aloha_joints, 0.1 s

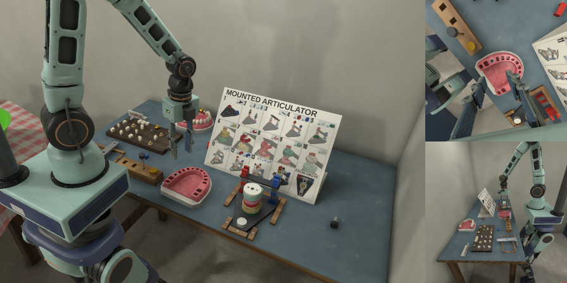R joints 29 8 0 136 1 38 -100, 298 -146 997, -4 3 -100, 94 -34 -4, 47. Torso joints 415. Base. Camera -387 -623 1586, 73 39 -56, 47 -88 1
[0.507, 0.143, 0.000, 2.375, 0.010, 0.667, -1.737, 0.34, 0.415, 0.000, 0.000, 0.000]

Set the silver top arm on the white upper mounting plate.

[0.428, 0.108, 0.089, 2.419, 0.003, 0.683, -1.827, 0.34, 0.415, 0.000, 0.000, 0.000]
